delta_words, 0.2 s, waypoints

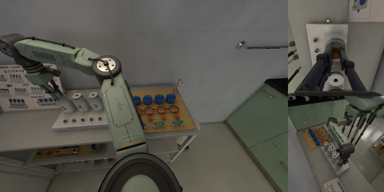R -473 364 381, 0 100 0, -9 0 100, 16. Base. Head -5 45. Camera 548, 0 71 71, 100 0 0

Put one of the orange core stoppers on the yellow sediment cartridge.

R right 0 open 9 B500500500
